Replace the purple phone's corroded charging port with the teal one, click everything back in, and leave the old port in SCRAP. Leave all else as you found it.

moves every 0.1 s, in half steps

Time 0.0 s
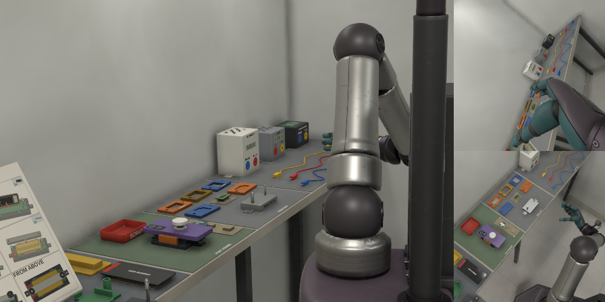C514 R557607702401499516516514598096t515488623i521606624m504606625r487607622l472604602e563541624

R500498498
R500494498
R500484498e500484500
R500466498e500468500
R498450498e500452498
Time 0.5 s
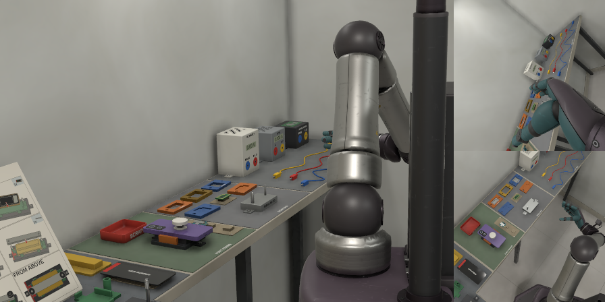C514 R557605702401499516516515598096t515488623i521606624m504606625r487607622l472604602e563539624

R498436498e497442492
R498436498e497442494
R500440498e500444498
R500444498e500444500
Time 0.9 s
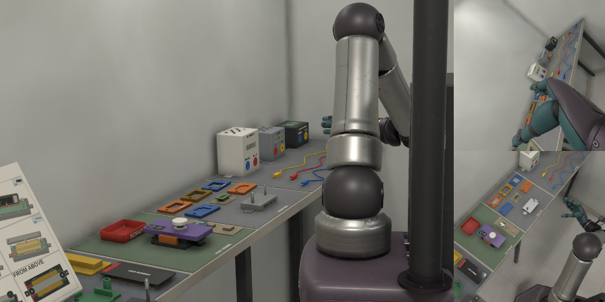C514 R557595702401499516516515598096t515488623i521606624m504606625r487607622l472604602e563530623

R500444498e500444500
R500444498e500444500
R498446498e500446502
R498446498e500446502
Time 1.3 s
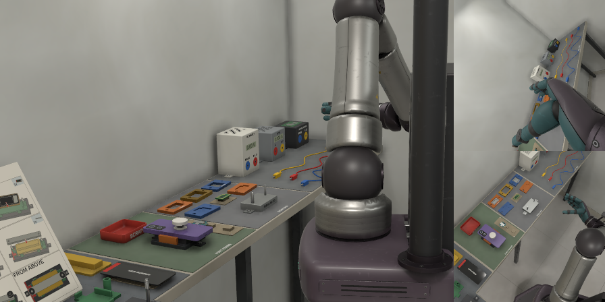C514 R557586702401499516516515598096t515488623i521606624m504606625r487607622l472604602e563521623

R498454498e503450508
R500468498e503462510
hold
hold
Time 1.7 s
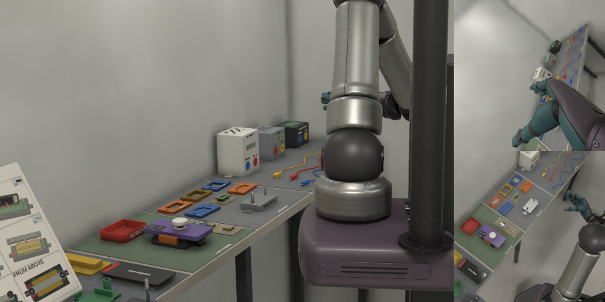C514 R557580702401499516516515598096t515488623i521606624m504606625r487607622l472604602e563514624

hold
hold
R498496498
Ri499500500m500493500r500499500
Ri497500500m500467494r500480501l501492504
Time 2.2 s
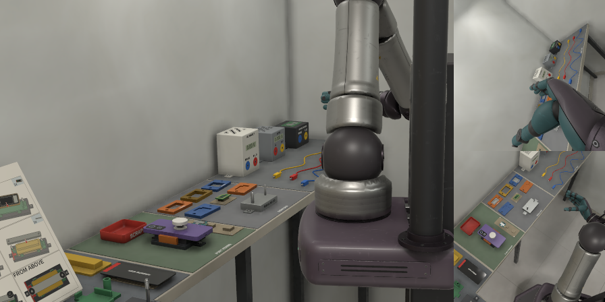C514 R557580702401499516516515598096t515488623i521606624m504605625r487606622l472604602e563514624

Ri495500500m501444473r501448487l503463506
Ri495500500m502449457r502437457l507439486
Rm501472460r502458447l506446460
Rm501492478r502485460l505473455
